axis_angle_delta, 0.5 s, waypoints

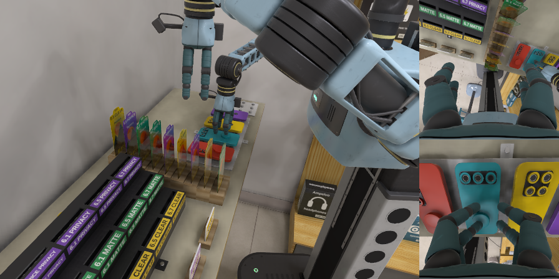R 330 -264 59, 0 1 -100, -27 -96 -1, 27, tips 18 -22 131, 19 22 131, -19 21 131, -19 -20 129. L 426 23 337, 0 0 -100, 0 -100 0, 112, tips 19 66 131, 19 -66 131, -19 -66 131, -19 66 131. Base. Camera 417 627 568, -4 -85 -53, -100 1 7

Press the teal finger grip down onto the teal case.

right position: 0.0 -0.4 0.6; rotation: -0.99 -0.15 -0.03 0.9; gripper: 2.8; thumb: 0.0 -0.1 0.0; index: 0.0 0.0 0.0; middle: 0.0 0.0 0.0; ring: 0.0 -0.4 0.4
left position: 0.2 -0.2 -0.1; rotation: 0.79 0.61 0.01 0.2
